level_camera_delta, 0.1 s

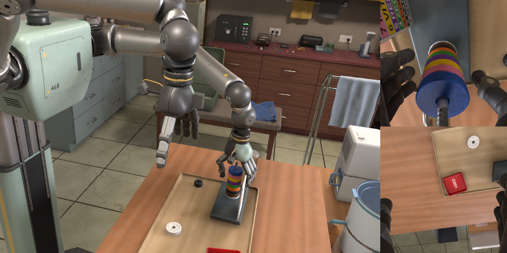R -12 377 668, 0 100 0, 35 0 94, 126, tips 0 -75 145, 23 74 147, 0 74 147, -23 74 147. L 191 662 966, 0 100 0, -87 -1 49, 70, tips 0 44 145, 23 -43 147, 0 -43 146, -23 -43 147. Base. Camera 760, 3 44 90, 100 -6 0

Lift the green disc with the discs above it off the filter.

R499500500500500500500 L500513500500500500501t500500500i500500500m500500500r500500500 B500500500
